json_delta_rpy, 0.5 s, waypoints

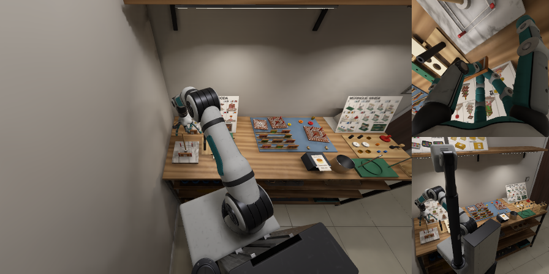R 685 45 991, -11 -12 -99, 93 -37 -6, 4, tips 0 -9 146, 89 -29 145, 6 8 147, -6 8 147, -90 -29 145. Base. Camera 15 161 1761, 58 -22 -79, -35 -94 0

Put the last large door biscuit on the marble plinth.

{"arm": {"position": {"x": -43.9, "y": 69.5, "z": -14.6}, "rotation": {"roll": -0.4, "pitch": -0.2, "yaw": 0.9}, "grip": 0.00, "thumb": {"thumb_x": 0.0, "thumb_y": 19.2, "thumb_z": -12.9}, "index": {"index_x": -0.1, "index_y": -0.1, "index_z": 0.1}, "middle": {"middle_x": -10.3, "middle_y": -13.6, "middle_z": -10.8}, "ring": {"ring_x": 10.4, "ring_y": -13.7, "ring_z": -10.9}, "little": {"little_x": -0.1, "little_y": 0.1, "little_z": -0.1}}}
